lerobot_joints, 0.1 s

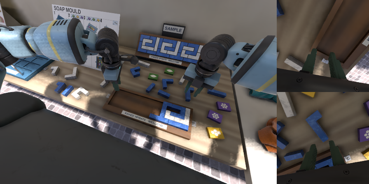R joints 114 22 -93 86 90 -87 -102, 537 -86 930, 0 -1 -100, -23 -97 1, 30. L joints 117 52 -97 114 -91 84 -11, 456 240 928, 1 0 -100, -96 -28 -1, 30. Torso joints 427. Base. Head 21 53. Camera 172 27 1328, 56 21 -80, 36 -93 0
{"right_j1.pos": 113.9, "right_j2.pos": 21.9, "right_j3.pos": -93.2, "right_j4.pos": 86.3, "right_j5.pos": 89.6, "right_j6.pos": -87.0, "right_j7.pos": -102.2, "right_grip.pos": 28, "left_j1.pos": 116.7, "left_j2.pos": 52.1, "left_j3.pos": -97.2, "left_j4.pos": 114.4, "left_j5.pos": -91.3, "left_j6.pos": 84.3, "left_j7.pos": -11.4, "left_grip.pos": 27, "t1.pos": 427.2, "forward.pos": 0.0, "left.pos": 0.0, "turn_left.pos": 0.0, "pan.pos": 20.9, "tilt.pos": 53.0}

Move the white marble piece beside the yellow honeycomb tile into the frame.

{"right_j1.pos": 113.7, "right_j2.pos": 13.4, "right_j3.pos": -93.0, "right_j4.pos": 68.5, "right_j5.pos": 90.2, "right_j6.pos": -87.0, "right_j7.pos": -111.5, "right_grip.pos": 28, "left_j1.pos": 117.5, "left_j2.pos": 59.7, "left_j3.pos": -97.8, "left_j4.pos": 114.3, "left_j5.pos": -91.1, "left_j6.pos": 84.4, "left_j7.pos": -15.6, "left_grip.pos": 27, "t1.pos": 425.9, "forward.pos": 0.1, "left.pos": 0.1, "turn_left.pos": 0.0, "pan.pos": 20.9, "tilt.pos": 53.0}
